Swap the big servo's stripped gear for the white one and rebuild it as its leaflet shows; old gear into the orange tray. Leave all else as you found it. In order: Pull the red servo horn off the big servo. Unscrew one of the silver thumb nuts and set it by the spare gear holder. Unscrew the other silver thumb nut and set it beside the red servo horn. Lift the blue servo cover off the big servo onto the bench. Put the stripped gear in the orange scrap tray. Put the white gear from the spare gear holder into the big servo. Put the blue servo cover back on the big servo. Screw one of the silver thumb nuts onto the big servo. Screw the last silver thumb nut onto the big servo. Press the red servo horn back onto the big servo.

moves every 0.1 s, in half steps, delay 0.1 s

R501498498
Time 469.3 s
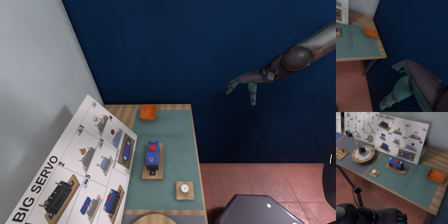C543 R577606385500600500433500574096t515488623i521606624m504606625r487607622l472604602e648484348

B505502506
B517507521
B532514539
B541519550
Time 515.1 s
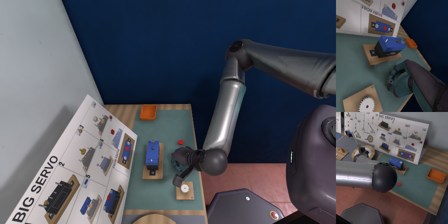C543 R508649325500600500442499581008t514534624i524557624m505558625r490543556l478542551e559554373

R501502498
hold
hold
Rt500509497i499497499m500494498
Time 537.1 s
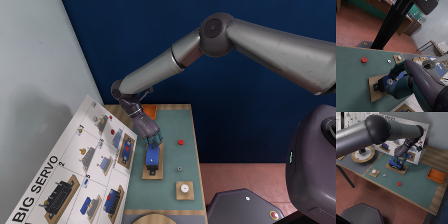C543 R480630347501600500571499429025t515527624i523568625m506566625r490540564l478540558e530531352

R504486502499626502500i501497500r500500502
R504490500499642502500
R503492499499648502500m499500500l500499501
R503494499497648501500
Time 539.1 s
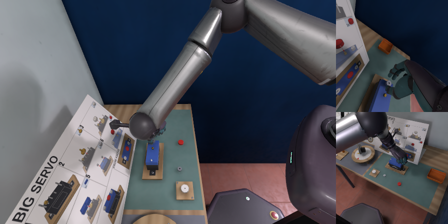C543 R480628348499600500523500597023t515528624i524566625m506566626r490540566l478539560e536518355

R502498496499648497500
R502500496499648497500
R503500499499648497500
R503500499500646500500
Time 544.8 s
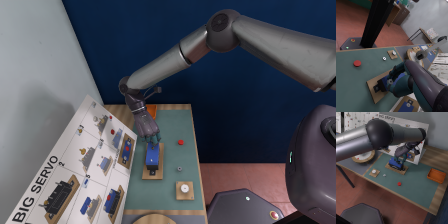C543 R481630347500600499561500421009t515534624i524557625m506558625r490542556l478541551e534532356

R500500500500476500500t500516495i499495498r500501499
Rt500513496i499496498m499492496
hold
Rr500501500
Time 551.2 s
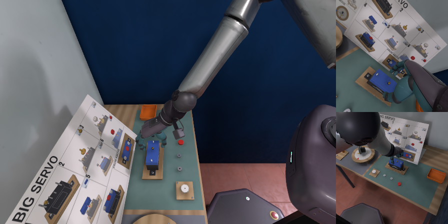C543 R481627336500600500400500496058t515510624i523584626m506583625r490541566l478539560e557505366

hold
hold
hold
R503508499
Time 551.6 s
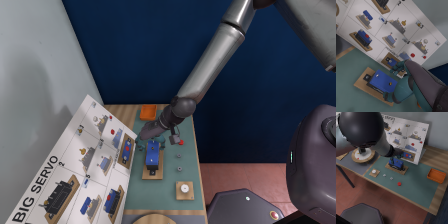C543 R480629336500600500400500502058t515510624i523584626m506583625r490541566l478539560e556508366

R502518501
R502524501
R502524501
R502522501
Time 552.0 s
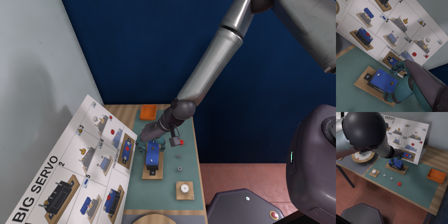C543 R480632336500600500400500502058t515510624i523584626m506583625r490541566l478539560e555511367

R503522499
hold
R503508499
hold
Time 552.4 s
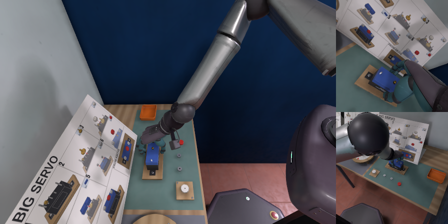C543 R480635336500600500400500502058t515510624i523584626m506583625r490541566l478539560e555514368

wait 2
Rt500505500i500496500m500495500
hold
Ri500496500m500495500
Rt500504500i500495500m500495500
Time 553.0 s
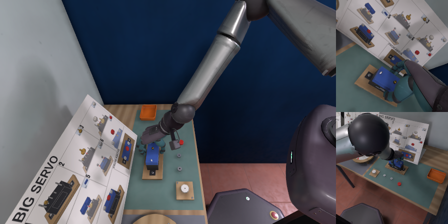C543 R480635336500600500400500502052t515513624i523581626m506580625r490541566l478539560e555515368

Rt500504500i500495500m500495500
Rt500504500i500495500m500495500
Rt500504500i500494500m500501500
Ri500497499m500498499
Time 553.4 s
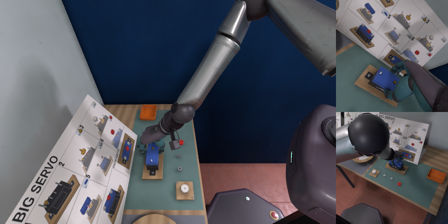C543 R480635336499600500400499502044t515517624i523576626m506576626r490541566l478539560e555515368

Rt501511498i500494499m500494498r500500498l501500498
Rt501519496i499490498m500489497r500500497
R503496499t501521495i499489498m500489497l501500497
R503484499t501521495i499487498m500488497r500500497
R501470498r500500497l501500498
R501460498l500500498
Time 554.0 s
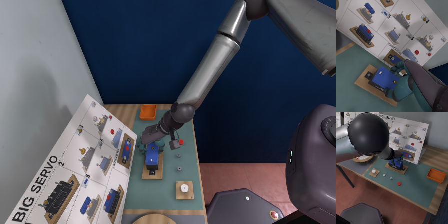C543 R480635336500600500400500502041t515520624i524575626m507575625r490541562l479539557e555514368

R503456499m499488497r500500497l500500498
R502456501
R502454501r500501497l500501498
R503454503
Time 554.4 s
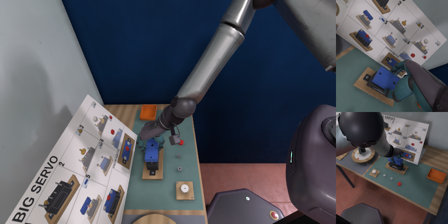C543 R480628336499600500400499502041t515519624i524575626m506575625r490540559l479539554e556507366

R503456512
R507462540t502522495r500501498l500501498
R511468570
R514478600
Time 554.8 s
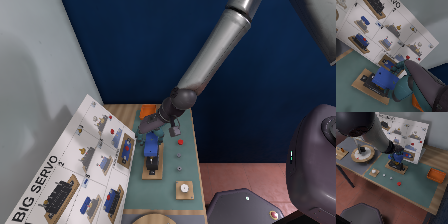C543 R481621338500600500400500501041t515519624i524574626m506574625r490541557l478541552e557499362

R517490618m500489497r499501499l500501499
R517506623
R518524621
R516554605
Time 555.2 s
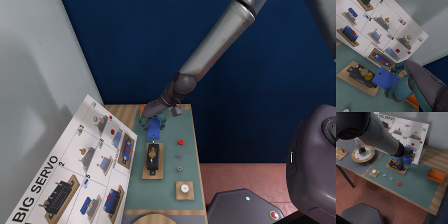C543 R483619357500600500400499502041t515519624i524574626m507574625r490542556l478542551e564497365

R514580584
R509604554
R507612529
R504602511
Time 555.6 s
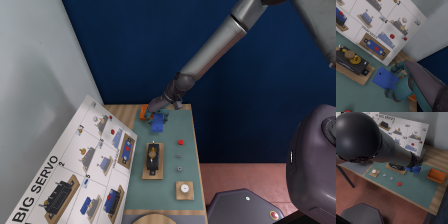C543 R485631372500600500400500501041t515519624i524574626m507574625r490543555l478542551e567510372

R504582502
R502558501
R501538498
R500520500
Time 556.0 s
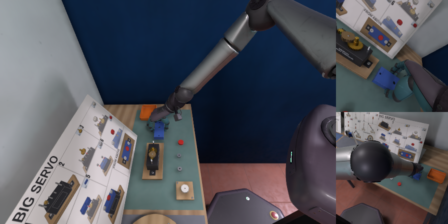C543 R485646374500600500400500501041t515519624i524574626m507574625r490543555l478542551e567525376

R501508498
hold
hold
hold
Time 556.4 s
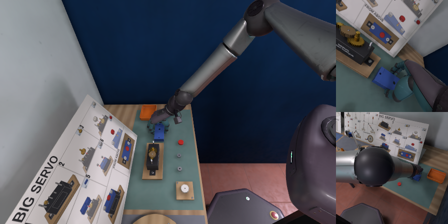C543 R485649374499600500400499502041t515519624i524574626m507574625r490543555l478542551e567528377

hold
Rt501511498i499494499m500495499
Rt501500500i500499500m500499500
Rt500498500i500502500m500502500
Rt500496500i500504500m500504500
Rt500492500i500510500m500509500r500499502l500499501
Rr500498506l501497503
Rt500496500i500505500r500499505l501498506
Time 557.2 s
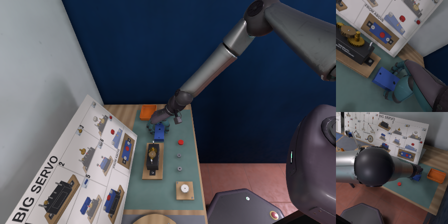C543 R485649374500600500400500502054t515512624i524581626m507581625r490542556l478542551e567528377

Rr500499503l501499504
Rt500501500r500499505l500500502
Rr500499505l500500502
R501490498
